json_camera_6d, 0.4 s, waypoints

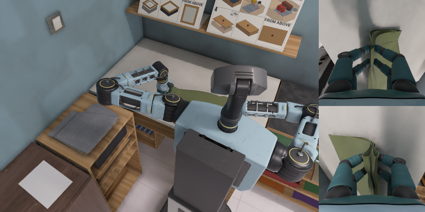R 386 83 1255, 23 35 91, -50 84 -20, 0, tips 19 -9 129, 19 8 128, -19 9 129, -19 -8 129. L 40 -79 1366, 17 45 87, 53 -79 30, 2, tips 19 10 129, 19 -8 129, -19 -8 129, -19 9 129. Base. Camera 1072, -2 -66 -75
{"right": {"position": [0.386, 0.083, 1.255], "rotation": [0.831, 0.410, -0.375, -0.505, 0.840, -0.199], "gripper": 0.000, "thumb": [0.019, -0.009, 0.129], "index": [0.019, 0.008, 0.128], "middle": [-0.019, 0.009, 0.129], "ring": [-0.019, -0.008, 0.129]}, "left": {"position": [0.040, -0.079, 1.366], "rotation": [-0.827, -0.414, 0.380, 0.535, -0.789, 0.303], "gripper": 0.002, "thumb": [0.019, 0.010, 0.129], "index": [0.019, -0.008, 0.129], "middle": [-0.019, -0.008, 0.129], "ring": [-0.019, 0.009, 0.129]}, "base": [0.000, 0.000, 0.000]}

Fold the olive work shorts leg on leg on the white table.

{"right": {"position": [0.376, 0.108, 1.259], "rotation": [0.831, 0.409, -0.378, -0.502, 0.844, -0.190], "gripper": 0.000, "thumb": [0.019, 0.008, 0.121], "index": [0.019, -0.016, 0.114], "middle": [-0.019, -0.017, 0.113], "ring": [-0.019, 0.018, 0.112]}, "left": {"position": [0.024, -0.041, 1.374], "rotation": [-0.831, -0.410, 0.376, 0.524, -0.804, 0.282], "gripper": 0.000, "thumb": [0.018, -0.007, 0.120], "index": [0.019, 0.016, 0.114], "middle": [-0.019, 0.017, 0.113], "ring": [-0.019, -0.017, 0.113]}, "base": [0.000, 0.000, 0.000]}
